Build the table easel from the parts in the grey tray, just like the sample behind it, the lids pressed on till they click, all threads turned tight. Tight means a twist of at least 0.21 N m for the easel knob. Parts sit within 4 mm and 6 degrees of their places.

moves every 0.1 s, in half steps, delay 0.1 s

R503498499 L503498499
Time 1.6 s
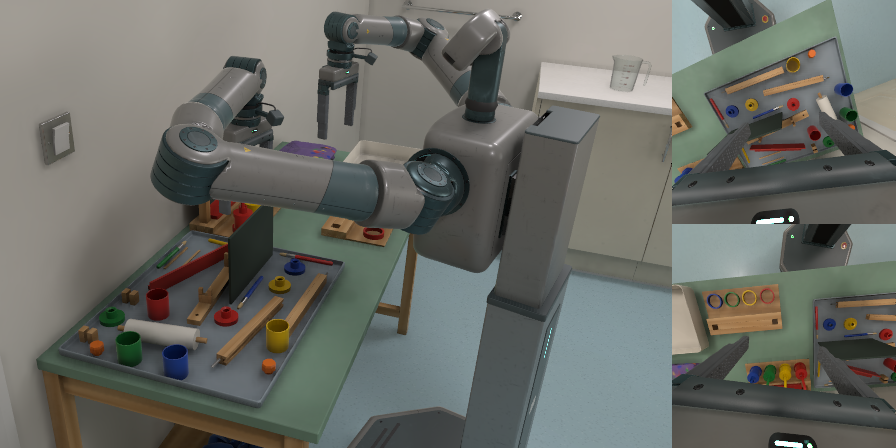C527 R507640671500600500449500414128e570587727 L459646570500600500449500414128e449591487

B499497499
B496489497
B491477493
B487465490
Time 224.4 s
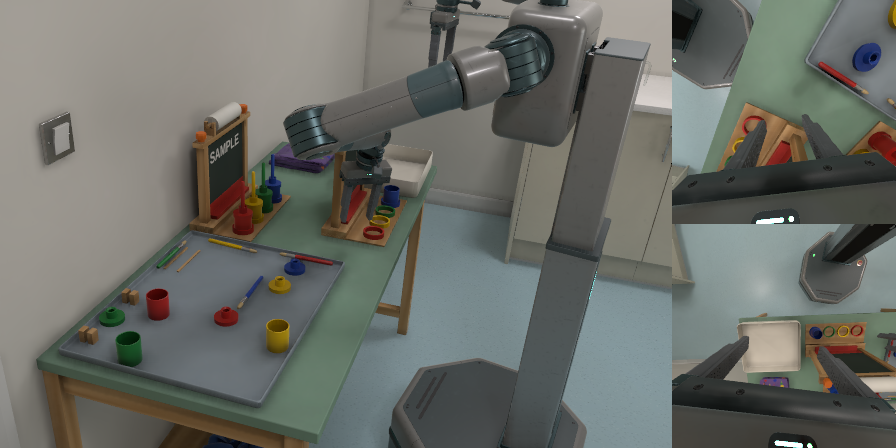C527 R587617766500600500454500411128e665561799 L522698657489598514407495463066e494608578

L386496367498460506500e518458364
L383494372498460506500
L381494372499458508500
L380494373499458508500
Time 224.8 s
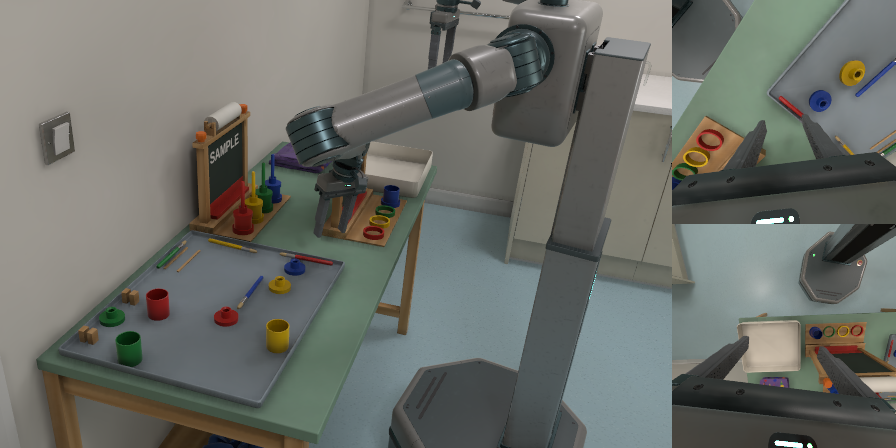C527 R587617766500600500454500411128e665561799 L504698634484598510419492442066e497601553

L381494372501460509500e536460396
L380494373501460509500e536460407
L380494373503460510500e536462417
L380494373503460510500
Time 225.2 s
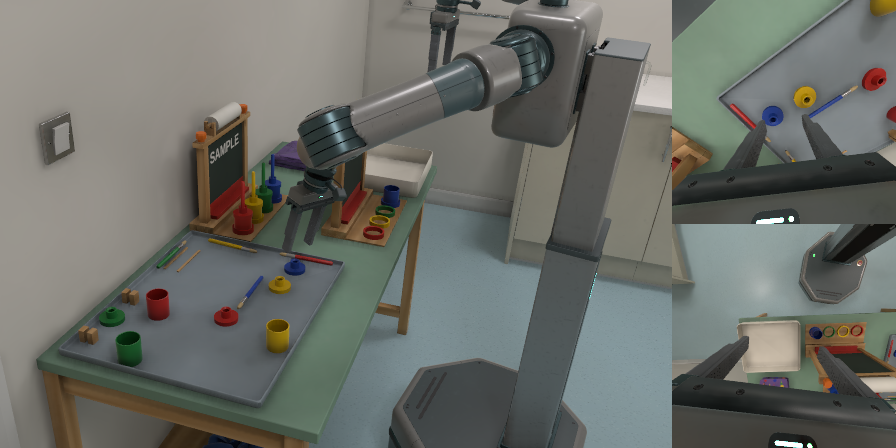C527 R587617766500600500454500411128e665561799 L483697613477597506435489424066e503595534

L381494372503460510500
L383494372503460510500
L383494372505460510500
L382492374505460510500e523482466
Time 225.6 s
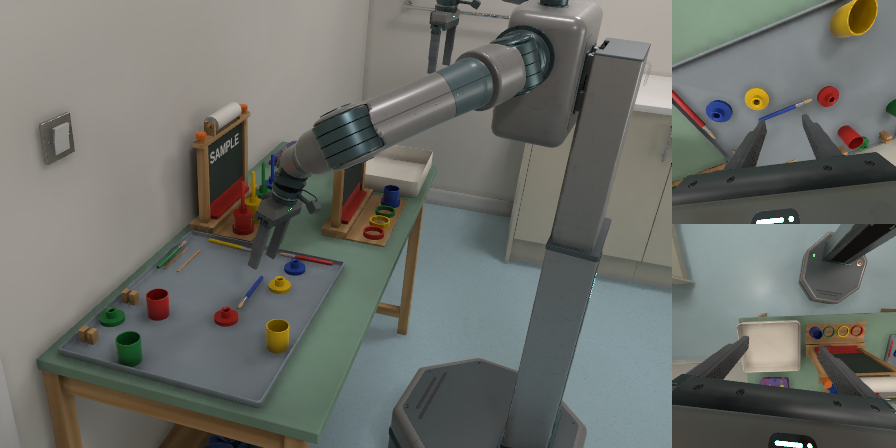C527 R587617766500600500454500411128e665561799 L463697591472596501456488411066e510590522

L380492373506460513500e518484475
L379490375506462513500e510486484
L382492374506462513500
L382492374506462513500
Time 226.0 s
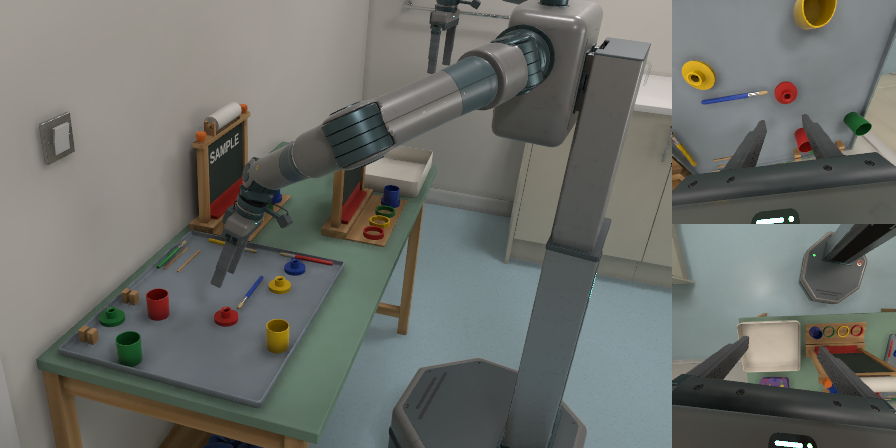C527 R587617766500600501454500411128e665561799 L443696569466594498478490403066e514587517

L383492372508462513500
L382492374508462513500
L382492374507462515500
L384492379507462515500e476522538
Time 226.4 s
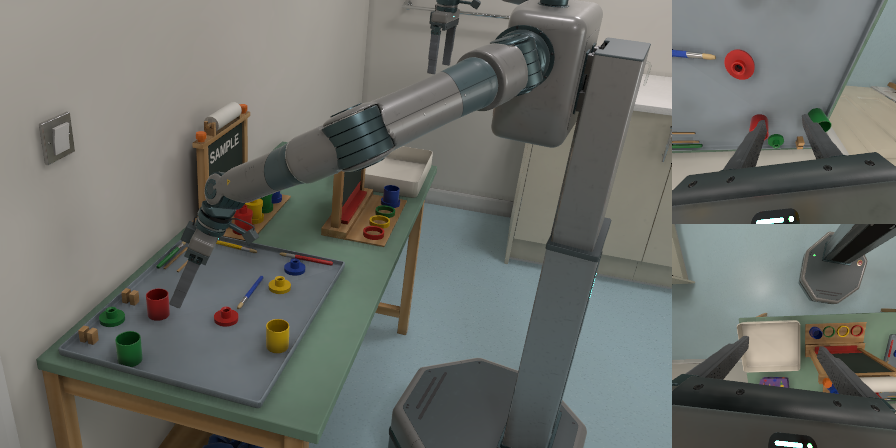C527 R587617766500600501454500411128e665561799 L423695547461592494501493400066e514588517

L395498390508466513500e470528549
L412506408508472513500
L438518435505480510500
L466532464
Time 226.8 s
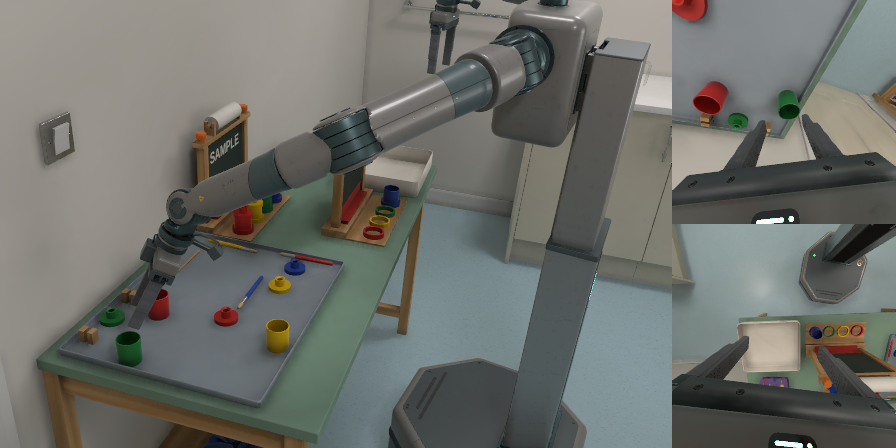C527 R587617766500600501454500411128e665561799 L406695528455589490520499402066e510592523

L488532485
L499522497
hold
hold
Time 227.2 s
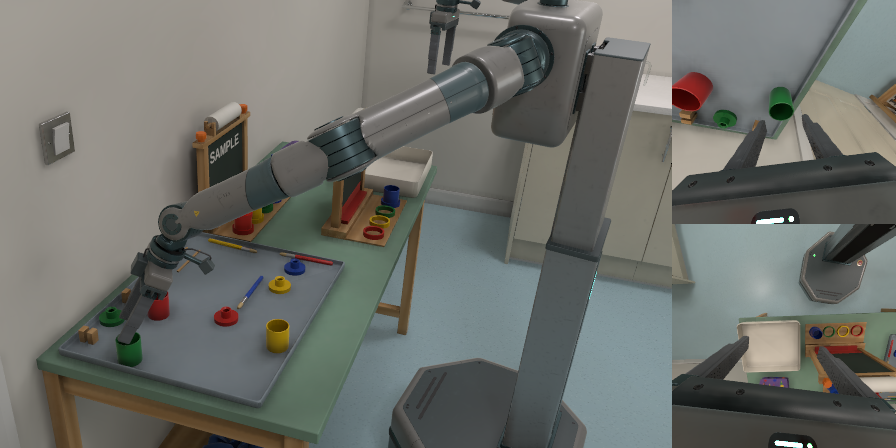C527 R587617766500600501454500411128e665561799 L403700525454588489523500403066e508598529

L504498501
hold
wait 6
L503496503
L505496504
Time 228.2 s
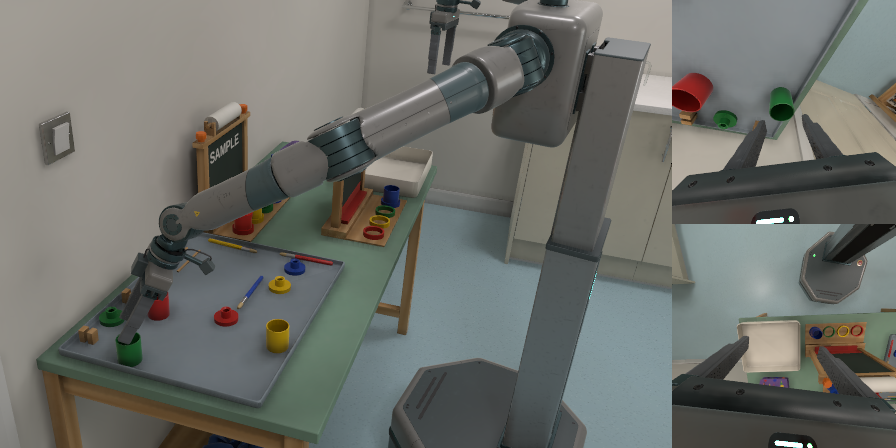C527 R587617766500600501454500411128e665561799 L403700525454588489523500403066e508598529

hold
hold
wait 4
L502508501
L502522501
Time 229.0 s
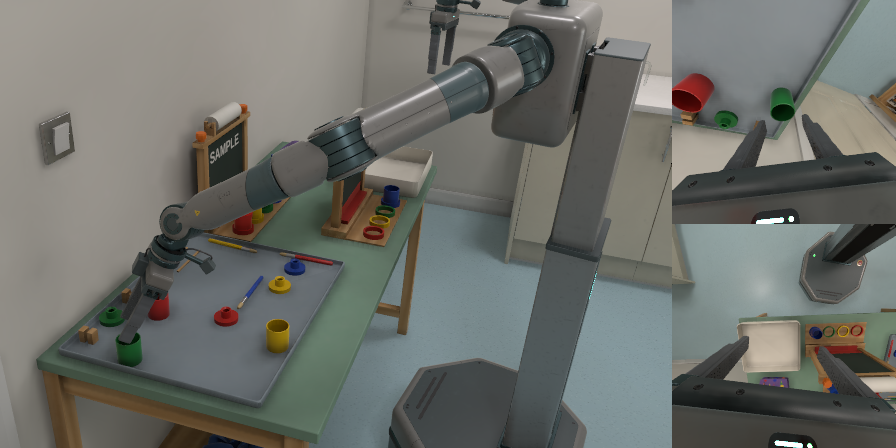C527 R587617766500600501454500411128e665561799 L403700526454588489523500403066e508598529

L502544501
L503558499
L502558501
L502544501502498501500
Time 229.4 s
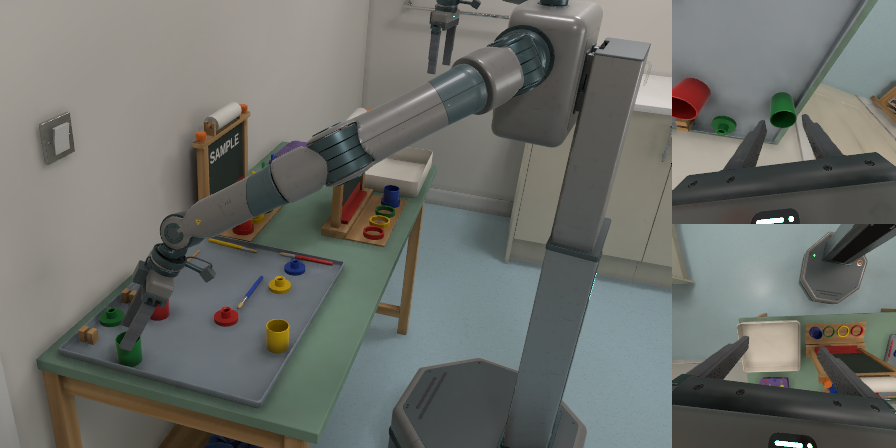C527 R587617766500600501454500411128e665561799 L403706526454588489523500403066e507603532

L502524501
hold
L503500499500500500500
hold
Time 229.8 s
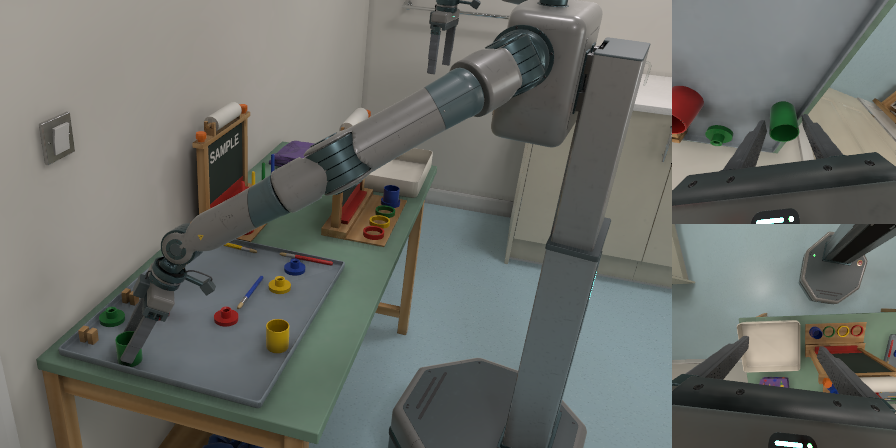C527 R587617766500600501454500411128e665561799 L403713526454588489524501403066e506608537

hold
L504496501500500500497
hold
L504496501500500500497
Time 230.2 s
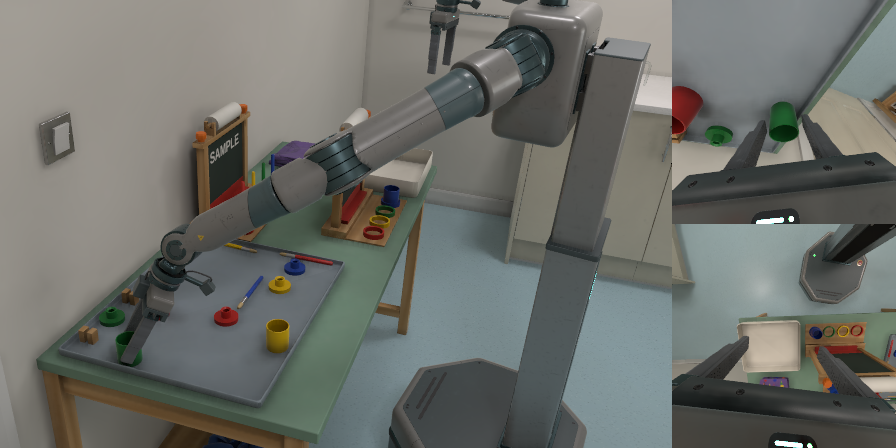C527 R587617766500600501454500411128e665561799 L403713526455588489524501403063e506609538

hold
L502496501500500500497
hold
L502496501499500502497
